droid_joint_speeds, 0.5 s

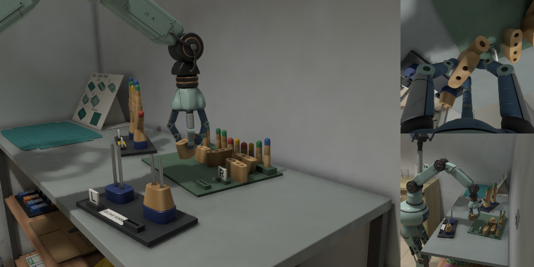R joints 10 41 80 1 54 51, 581 -103 131, 1 0 -100, 48 -88 0, 37, tips 0 -29 147, 22 13 146, -22 13 147. Torso joints 313. Base. Camera 24 -882 372, 59 78 -22, 79 -61 -3

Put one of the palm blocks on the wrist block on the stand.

[0.11, -0.18, 0.25, 0.01, -0.05, 0.60, 0.84, 0.000, 0.000, 0.000, 0.000, 0.000, 0.000, 0.000, 0.000, 0.000, 0.000, 0.000, 0.000, 0.000]
